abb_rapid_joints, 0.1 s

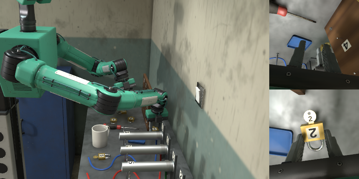R joints 74 15 -92 64 84 -71 -53, 692 -31 872, 0 15 -99, 98 22 3, 39. L joints 49 35 -57 117 -129 88 -8, 555 92 980, 32 -26 -91, 92 31 24, 33. Torso joints 712. Base. Camera 523 -1419 1622, 3 94 -35, 100 -2 4
T_ROB_R: MoveAbsJ [74.0,14.6,-92.1,64.5,84.0,-71.3,-52.8], vmax, fine, tool0;
T_ROB_R: g_MoveTo 39.2;
T_ROB_L: MoveAbsJ [49.1,34.5,-57.0,116.9,-129.3,88.0,-8.0], vmax, fine, tool0;
T_ROB_L: g_MoveTo 33.2;
Set_torso [711.7];
Set_base [0.0,0.0,0.0];

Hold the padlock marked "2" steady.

T_ROB_R: MoveAbsJ [73.0,23.1,-90.3,82.3,83.1,-65.8,-48.3], vmax, fine, tool0;
T_ROB_R: g_MoveTo 29.4;
T_ROB_L: MoveAbsJ [48.9,33.0,-58.0,117.9,-130.6,89.0,-6.0], vmax, fine, tool0;
